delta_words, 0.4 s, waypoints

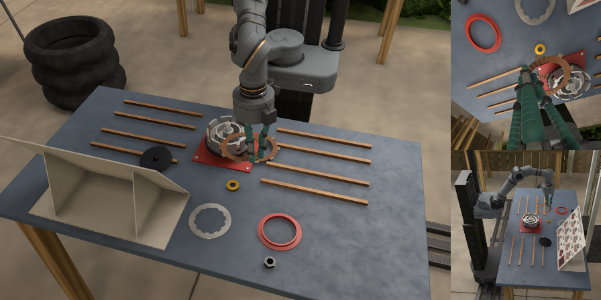R 64 748 735, 4 100 -6, -100 4 -6, 19. Base. Camera 893, -1 70 71, 100 2 0

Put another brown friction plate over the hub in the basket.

R left 35 up 7 away 93 tipaway 3 cw 4 tipleft 2 close 11
